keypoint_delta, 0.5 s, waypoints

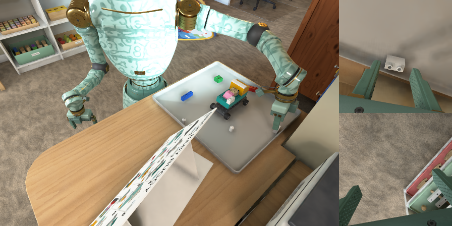R -450 881 694, 0 100 0, 100 0 -2, 110. L 434 612 508, 16 98 -13, 63 0 78, 46. Base. Camera 1440, 1 74 67, 100 -1 0

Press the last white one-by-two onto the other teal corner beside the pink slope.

R500500500 L499523498501499500500499501 B500500500
